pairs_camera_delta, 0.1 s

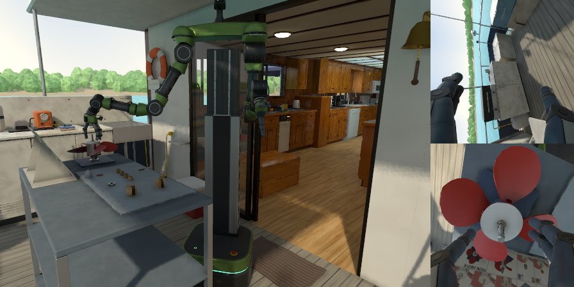R -783 -41 1661, 0 98 18, 91 8 -41, 89, tips 0 -54 145, 12 53 147, -12 53 147. L 224 -109 1183, -1 54 -84, 0 84 54, 126, tips 0 75 145, 12 -74 147, -12 -74 147. Base. Camera 456, 0 -98 -20

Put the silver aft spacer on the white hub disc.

R: position x=+1 y=-34 z=-7 rotation rx=+0.0 ry=+0.0 rz=-0.1 grip=+1 thumb thumb_x=+0 thumb_y=+0 thumb_z=+0 index index_x=+0 index_y=+0 index_z=+1 middle middle_x=+0 middle_y=+0 middle_z=+0 | L: rotation rx=+0.1 ry=+0.0 rz=+0.1 index index_x=+0 index_y=+0 index_z=+0 middle middle_x=+0 middle_y=+0 middle_z=+0 | base forward=+0 left=+0 turn_left=+0.0
